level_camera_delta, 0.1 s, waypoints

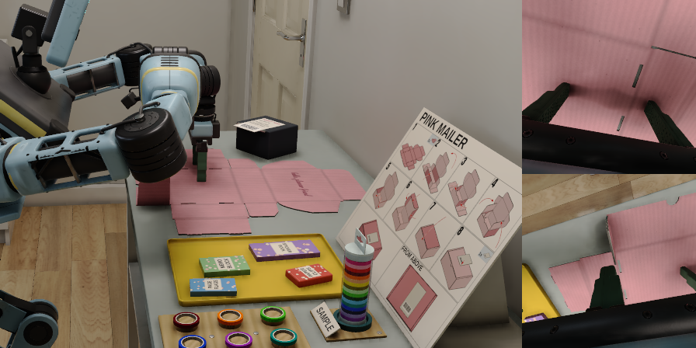R -158 505 1478, 2 100 -1, -17 1 99, 0. L -117 584 1698, 1 100 0, -17 0 99, 110. Base. Camera 599, 2 33 94, 100 -5 0

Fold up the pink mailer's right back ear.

R593515477499500502500 L499510501501499501501 B500500500
